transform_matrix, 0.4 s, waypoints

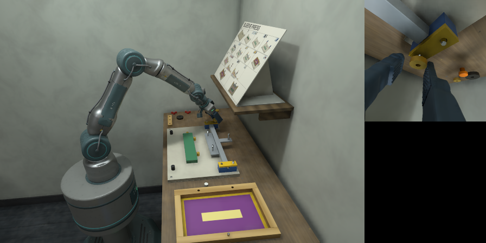R 654 291 879, 49 33 -80, -47 88 8, 39. Base. Camera 404 -855 1491, 4 88 -48, 100 -7 -6
matrix: -0.734 -0.466 0.493 0.654 -0.335 0.881 0.333 0.291 -0.590 0.079 -0.804 0.879; gripper: 0.039
base: 0.000 0.000 0.000

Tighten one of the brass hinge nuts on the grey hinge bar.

matrix: -0.776 -0.466 0.426 0.656 -0.364 0.881 0.301 0.289 -0.515 0.079 -0.853 0.894
